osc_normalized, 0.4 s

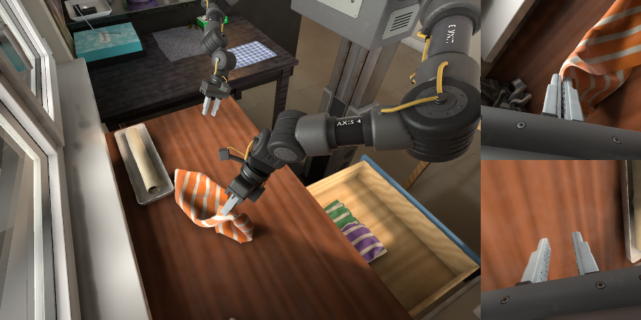R 465 -203 911, 47 16 -87, 88 -3 47, 31. L 639 276 999, 57 -4 -82, -74 -47 -49, 2. Camera 783 602 1606, -32 -57 -76, -86 51 -1

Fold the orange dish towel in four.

[0.000, 0.000, 0.000, 0.000, 0.000, 0.000, 0.44, 0.024, 0.021, -0.016, 0.000, 0.000, 0.000, 1.00]
